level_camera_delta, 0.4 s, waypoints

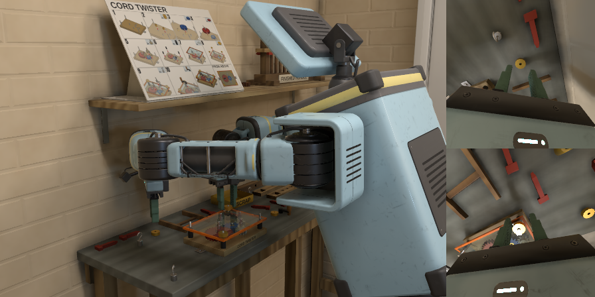R 8 475 1387, 0 100 0, 81 0 59, 37. L -213 476 1291, 0 100 0, -24 0 97, 36. Base. Camera 540, 0 21 98, 100 1 0

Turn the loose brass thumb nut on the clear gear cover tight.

R520500520501501500499 L501500500 B500500500
